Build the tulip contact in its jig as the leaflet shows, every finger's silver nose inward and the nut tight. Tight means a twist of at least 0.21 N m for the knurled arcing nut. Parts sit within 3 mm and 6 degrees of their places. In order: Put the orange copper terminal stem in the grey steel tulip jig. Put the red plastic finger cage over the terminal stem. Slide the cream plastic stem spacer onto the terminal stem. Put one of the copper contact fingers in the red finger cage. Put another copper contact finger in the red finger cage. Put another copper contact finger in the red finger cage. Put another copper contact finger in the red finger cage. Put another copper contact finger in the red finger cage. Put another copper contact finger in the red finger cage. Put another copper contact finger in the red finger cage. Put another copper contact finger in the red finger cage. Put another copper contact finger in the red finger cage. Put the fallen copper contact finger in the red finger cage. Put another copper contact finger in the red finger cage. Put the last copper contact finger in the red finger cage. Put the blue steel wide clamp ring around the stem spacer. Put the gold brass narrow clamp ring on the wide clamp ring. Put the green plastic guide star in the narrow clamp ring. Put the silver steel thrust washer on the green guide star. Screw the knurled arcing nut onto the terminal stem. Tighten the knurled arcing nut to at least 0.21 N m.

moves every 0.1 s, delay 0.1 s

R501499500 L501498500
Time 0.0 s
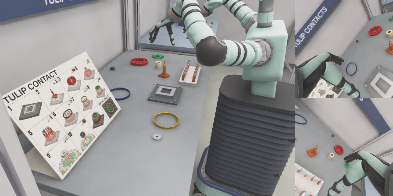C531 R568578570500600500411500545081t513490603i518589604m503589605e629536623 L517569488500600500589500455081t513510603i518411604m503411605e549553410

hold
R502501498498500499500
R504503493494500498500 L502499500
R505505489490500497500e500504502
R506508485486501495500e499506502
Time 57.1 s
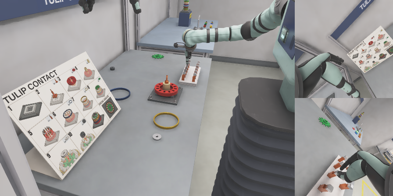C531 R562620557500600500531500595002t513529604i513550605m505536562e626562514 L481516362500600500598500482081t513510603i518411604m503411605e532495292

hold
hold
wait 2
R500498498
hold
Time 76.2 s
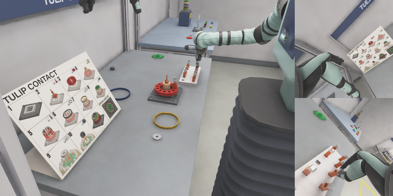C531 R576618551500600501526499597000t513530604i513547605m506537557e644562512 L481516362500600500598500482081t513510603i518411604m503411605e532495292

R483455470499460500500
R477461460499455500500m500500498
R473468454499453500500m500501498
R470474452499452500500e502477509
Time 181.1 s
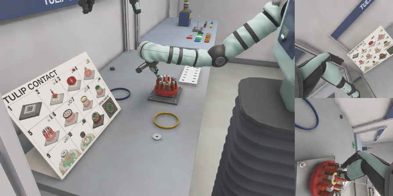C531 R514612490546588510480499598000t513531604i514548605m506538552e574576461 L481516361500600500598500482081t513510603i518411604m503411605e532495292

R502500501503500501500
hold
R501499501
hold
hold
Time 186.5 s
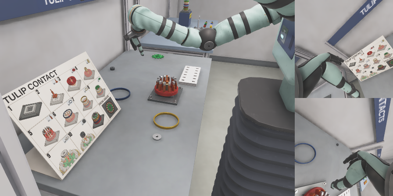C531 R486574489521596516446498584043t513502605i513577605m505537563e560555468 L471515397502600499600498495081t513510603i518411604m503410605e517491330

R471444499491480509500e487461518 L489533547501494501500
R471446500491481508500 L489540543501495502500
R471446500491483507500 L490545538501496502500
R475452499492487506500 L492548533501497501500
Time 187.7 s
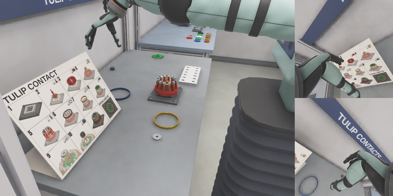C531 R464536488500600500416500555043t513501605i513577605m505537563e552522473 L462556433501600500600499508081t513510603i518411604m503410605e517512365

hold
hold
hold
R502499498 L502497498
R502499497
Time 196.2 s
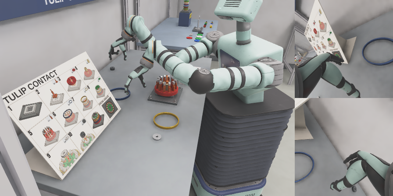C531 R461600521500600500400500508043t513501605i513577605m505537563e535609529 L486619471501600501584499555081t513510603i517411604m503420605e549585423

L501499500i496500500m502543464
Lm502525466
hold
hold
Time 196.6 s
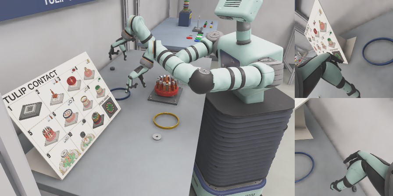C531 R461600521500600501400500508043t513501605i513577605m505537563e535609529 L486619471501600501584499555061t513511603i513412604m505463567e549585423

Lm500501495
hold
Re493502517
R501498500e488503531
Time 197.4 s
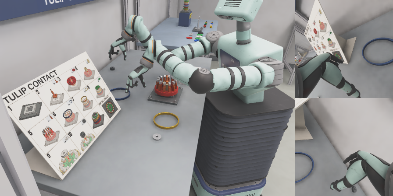C531 R461600521499600501400499508043t513501605i513577605m505537563e529608547 L486619471501600501584499555060t513511603i513412604m505464563e550585423

Re490481542
Re492475541
Re495470539
Re497466535
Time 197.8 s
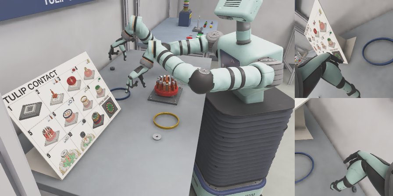C531 R461601521499600501400499508043t513501605i513577605m505537563e526598565 L486620471501600501584499555060t513511603i513412604m505464563e550585423

Re500462529
Re502461523
Re504460518
Re506462513
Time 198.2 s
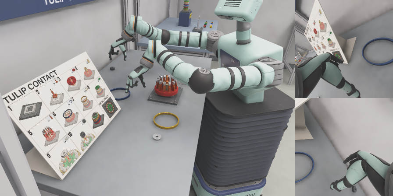C531 R461601521500600501400500508043t513501605i513577605m505537563e527581576 L486620471501600501584499555060t513511603i513412604m505464563e549586423

Re506465506
R502497501
R502498501
hold
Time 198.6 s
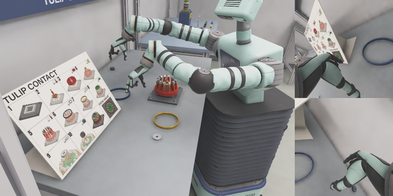C531 R461600521500600500400500508043t513501605i513577605m505537563e529572579 L486619471501600501584499555060t513511603i513412604m505464563e549586423

hold
R499501492496494500500 L494501504504500503500t500499500i500501500
R496506485491487500500 L485504509509501506500t500494501i500507501
R493519481486479498500 L475508513516501511500t500491501i500505501
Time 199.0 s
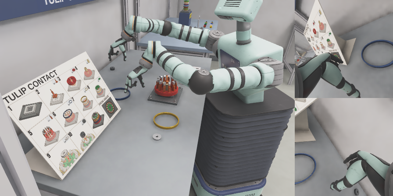C531 R460602518500600493400500498043t513501605i513577605m505537563e528575579 L483621474497600507584499554056t513509604i513416605m505464563e549588424

R491533479482473497500 L470511515522501515500t500492501i500503500
R491543481481473496500 L477521512519502514500t500494500i500499499
R492548484482476495500 L488530506513502510500t500496500i500498499
R495546489486481495500 L496526502508501506500i500497498
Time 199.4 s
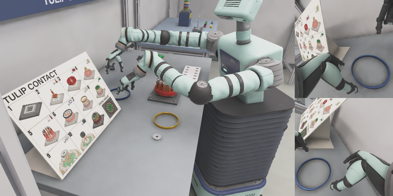C531 R456620509514594470408501460043t513501605i513577605m505537563e527592578 L472630480481592533585499552044t513500604i513422607m505464563e551601422

R498540494491487497500 L500516500i500497498
R501528498495493499500 L502507500i500497498
R502517500497497499500 L502502500t500491500i500501500m500500499
R502508500 Lt499500500i500494498m501500500
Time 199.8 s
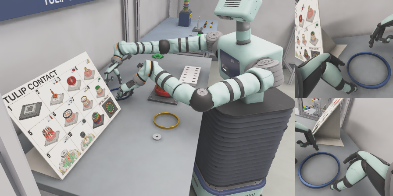C531 R455633507522591464415500448043t513501605i513577605m505537563e527602575 L471635480479591536585500552041t513498604i513424607m505464562e552604421

R502502499 Lt500501500i500496498
Li500495498
Li499497498
Li500497498m499500500
Li500496498
Lt500494500i500497499
Lt501479499i501513501m500500498
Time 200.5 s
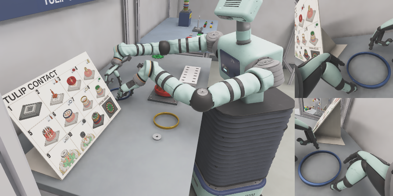C531 R455634507522591464415500448043t513501605i513577605m505537563e527603574 L471635480479591536585500552043t513499604i513423607m505464562e552604421

R501498500 Lt502466495i502529499m500500497
Lt500506500i500491498m500500501
Li499484497m500500502
Lt499506502i498492498m500500502
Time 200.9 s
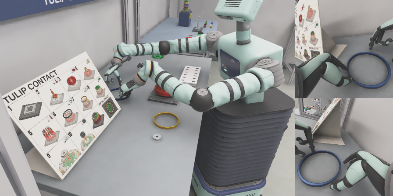C531 R455634507522591464415500448043t513501605i513577605m505537563e527602574 L471635480479591536585500552018t514481604i514437608m505464561e552604421

Li499507498
Lt500494499i500505498
R502500499 L502501500t500506499i500495498
R502504499 L502504500t500514499i500487499
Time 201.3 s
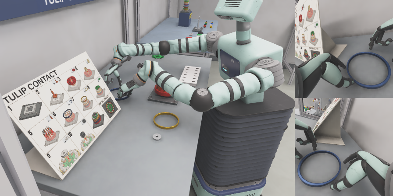C531 R455634507522591464415500448043t513501605i513577605m505537563e527603574 L471635480479591536585500552023t513485605i513435606m505464563e552604421

R503507498 L501505500t500513500i500489499
R504505496 L499505502
R505502495 L499503504i500497500
R506500494 L499500505
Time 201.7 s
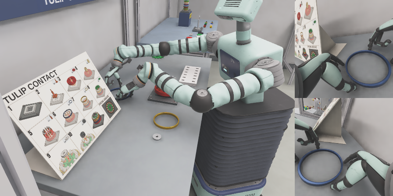C531 R456637506522591464415500448043t513501605i513577605m505537563e528604574 L471638481479591536585500552042t513498605i513423605m505464563e552606423

R505499494e499498496 L498500505
R504500496 L498501505
R503500497 Lt501499500
Ri501499501 L500502503
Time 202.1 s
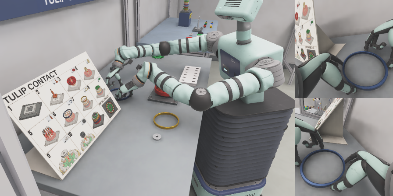C531 R457638504522591464415500448045t511500605i512579605m505537563e527604574 L470638482479591536585499552046t511501604i512421605m505464563e551605424

Rt502501500 Lt502494501i501506501m500500498
Ri502498501 Lt503493501m500500497
Ri502497501 Li501507501
R502497498t502505501i502493501m500500498 L500498502500500501500m500500497
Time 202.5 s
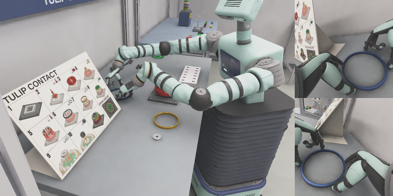C531 R457638504522591464415500448046t511500604i512580605m505537563e527604574 L470638482479591536585499552046t510501604i511421605m505464560e551605425

R503491498500501500500i501493501m500500497 L501493501500501501500m500500497
R504485499 L502486501
R506481499t503505501m500500497 L503480501
R511477499500501500500m500500497 L509477501500501501500m500499498e499488496
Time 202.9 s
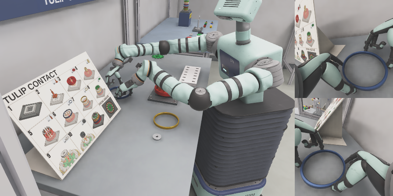C531 R457633504522591464414500449045t510501605i511578605m505537559e527601575 L470633482479591536586500551045t510500604i511422605m505464557e551603424

R518474499 L516474501500502500500
R526473499500501500500 L523473500500503500500
R532473499499502500500m500500498 L529474500
R536475499499502500500 L532475500501502500500
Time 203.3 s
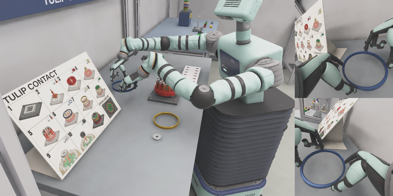C531 R467622504520591463412500452044t510500605i511578605m505537557e529596585 L479623482479591536587500549045t510500604i511422605m505463556e552598417

R538478500500502499500 L534477501500503500500
R539480500500502499500 L536480501500503499500
R539481499500502499500 L536481500500503499500
R540482499500502499500 L537481500
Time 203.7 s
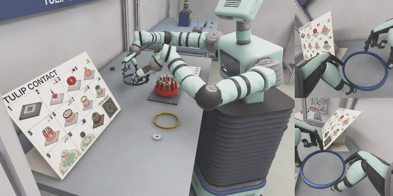C531 R483614504518591463410499456044t510501605i511578605m505537556e533591594 L494615481480591537589501545044t510500604i511423605m505463556e555594410

R541483500 L538482500500502499500
R541484500500501499500 L538484501500503499500
R541485500500502499500 L538485501500503499500
R541487500500502499500 L538487500500503499500
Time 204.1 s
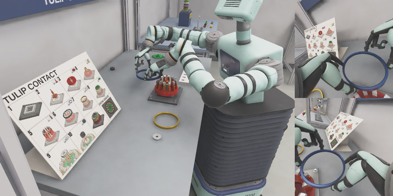C531 R500608504517591462409499458044t511501605i511578605m505537556e536585600 L510608481482591538591500542044t510499604i511423605m505463556e558587404

R542488499500502499500 L539488500500503500500
R541491499500502499500 L538491500500503499500
R539495500500502500500 L535495500500503499500
R529503500500502500500 L526503501500503499500
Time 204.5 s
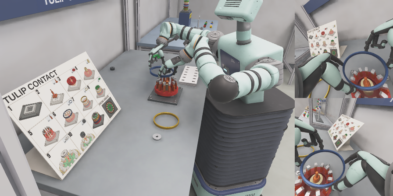C531 R517605504515591461407499462044t511501605i511578605m505537556e539579604 L526605480483591539592501538044t510499604i511423606m505463556e562580400

R516511499500501499500 L514511501t504494501
R506515499 L505515500
R503513499500500499500 L502513501
R502508499 L502508501
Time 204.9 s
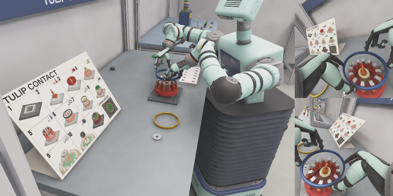C531 R520611504515591461407500464044t511501605i511578605m505537556e539581604 L530611480485591539593500537044t510499605i511423606m505463556e562583399

R502503499 L502502501
L502500501
hold
R502499499
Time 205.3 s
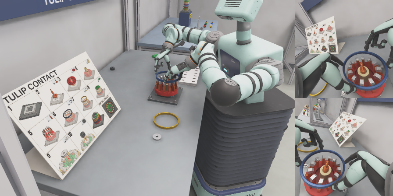C531 R521612504515591461407500463044t511501605i511578605m505537556e539582604 L530612480485591539593500537043t511499605i511423606m505463556e562584399

hold
hold
R502503499 L500502501
R501507500 L500506501
R500508500 L500508501e499515500
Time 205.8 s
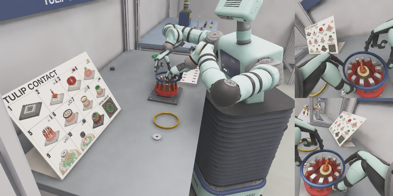C531 R520614505516591461407500463044t511501605i511578605m505537556e539583605 L530614481485591539593500537043t511499605i511423606m505463556e562585399

R501507499 L500508501
R501507499 L500508501
R502507499 L501506501
R502504499 L501504501
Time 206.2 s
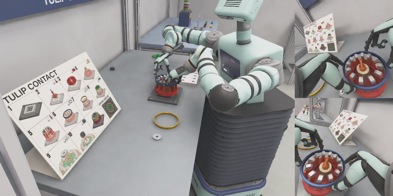C531 R520618505516591461407500463044t511501605i511578605m505537556e539586605 L529618481485591539593500537043t511499605i511423606m505463556e562589399

L501501501
R502499499
R502499499
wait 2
R502501499 L501500501
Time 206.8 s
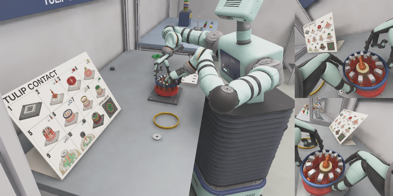C531 R520618505515591461407500463044t511501605i511578605m505537556e539586605 L529619481485591539593500537043t511499605i511423606m505463556e562590399

R502503499 L501502501
R502503499 L501503501
R501502499 L501503501
R501501499
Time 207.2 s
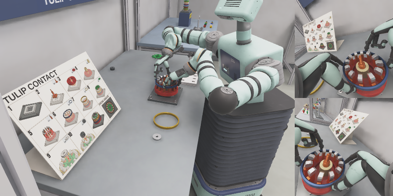C531 R520620505515591461407500463044t511501605i511578605m505537556e539587605 L529621481485591539593500537043t511499605i511423606m505463556e562592399

R502500499 L501500501
hold
hold
hold
R502502499 L501501501
